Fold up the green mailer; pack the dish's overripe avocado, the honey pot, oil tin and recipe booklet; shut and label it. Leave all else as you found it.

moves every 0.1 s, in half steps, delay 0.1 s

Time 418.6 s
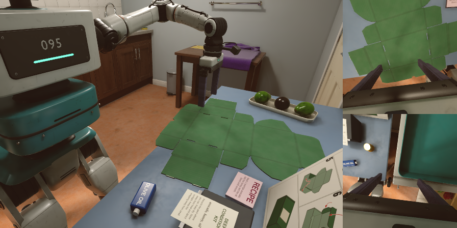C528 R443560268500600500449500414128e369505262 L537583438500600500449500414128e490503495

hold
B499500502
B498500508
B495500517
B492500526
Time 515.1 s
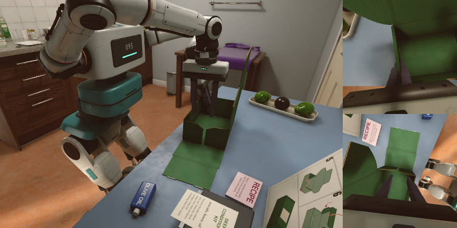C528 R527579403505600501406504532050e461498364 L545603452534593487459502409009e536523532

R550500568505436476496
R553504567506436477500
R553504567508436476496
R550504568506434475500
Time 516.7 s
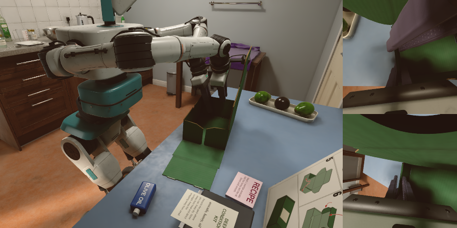C528 R556586448528586543466551421018e479523371 L545603452534593487459502409009e535523532

R501520498500500500496
R501514498
R503514500499502502497
hold
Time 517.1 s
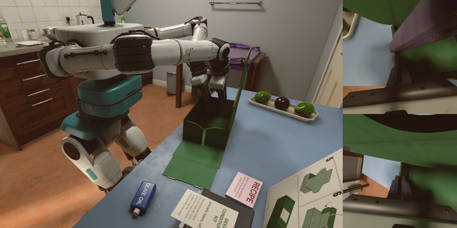C528 R556587447529586543466551421012e479524371 L545603452534593487459502409009e536523533

hold
R497494490499500502494
R492478484499500502494
R498470496502500501495
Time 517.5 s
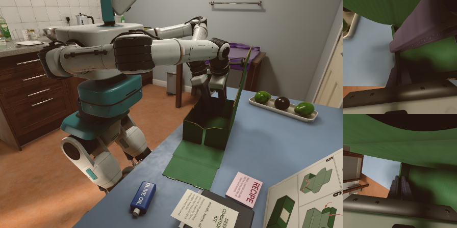C528 R555587447528586542466550421011e478524371 L545603452534593487459502409009e536523532

R503466512e502478511
R507472515e501482508
Re498494499
R503490507
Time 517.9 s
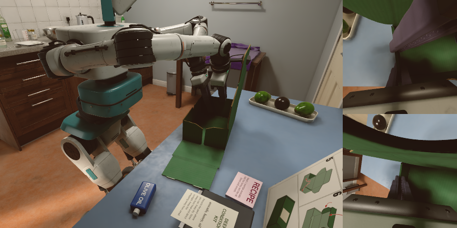C528 R555585447527587540465548419008e479521372 L546603452535593487459503409009e536522532

R500516500502502501495
R501518498
R503510500
R503510500500500500500
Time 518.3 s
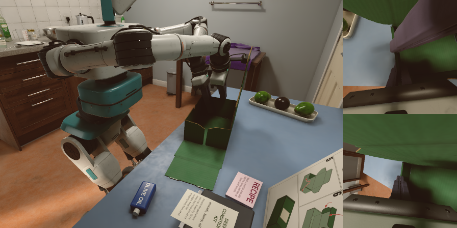C528 R555584448528586542465550421001e479522372 L546603452534593488460502408009e536523532

R503502500 L501502498500500500500
hold
hold
hold
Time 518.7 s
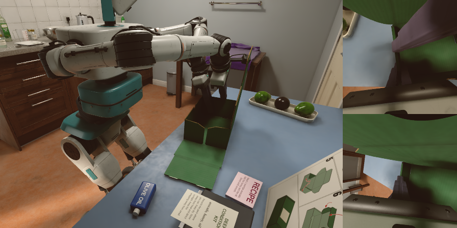C528 R556585448528586542465550421000e479522372 L546603452533593486460500408008e535523534

hold
R499510504
R499520504
R498526503
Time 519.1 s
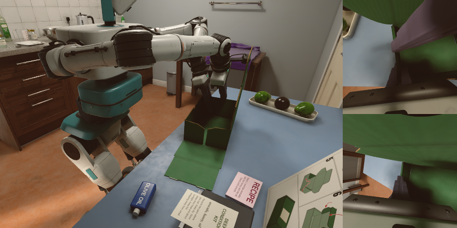C528 R556585448528586542465550421000e479522372 L546603452533593487460501408008e536523533

R498532503
hold
hold
L499510502506500499500
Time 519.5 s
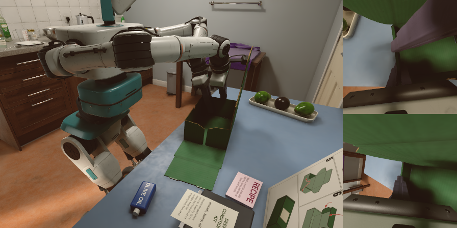C528 R556585448529585543466552422000e478523371 L546603452533593487460501408008e536523533

L499518502507500500500
L499524502
R498532503 L498528503510500500500
hold
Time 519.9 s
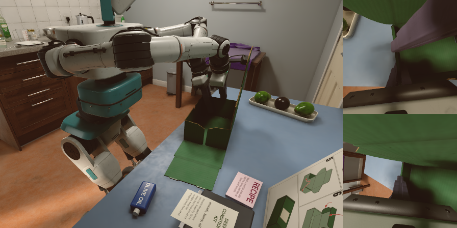C528 R556585448530585543466552422000e478523371 L546604452533593487460501408009e536523533

L498528503
hold
hold
hold
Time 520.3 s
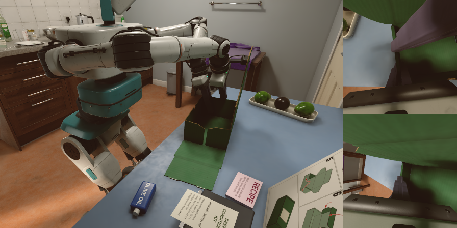C528 R556585448530585543466552422000e478523371 L546604452533593487460502408009e536523532

hold
L498528503509500501517
hold
hold
hold
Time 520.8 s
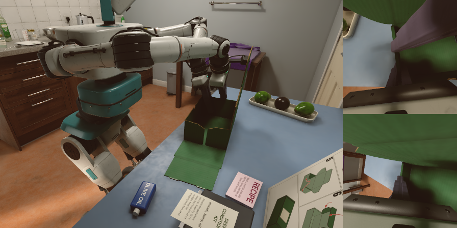C528 R556585448530585543466552422000e478523371 L546604452533593487460502408009e536523533

hold
hold
L504500501
L504490498497500500500
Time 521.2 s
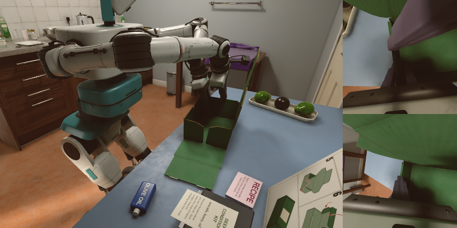C528 R556585448529585544466552422000e478523371 L545607452533594490460505409026e536524530

L504484498493500503500
hold
hold
L500502500
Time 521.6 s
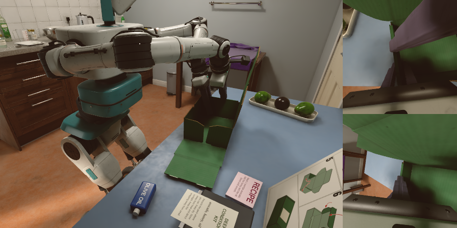C528 R556585448529585544466552422000e478523371 L545604452532594488460501408026e536524533

hold
hold
hold
hold
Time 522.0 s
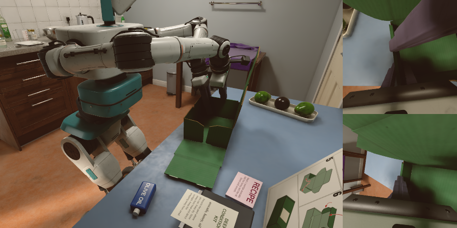C528 R556585448529585544466552422000e478523371 L545604452532594488460502408026e536524533

hold
hold
hold
hold
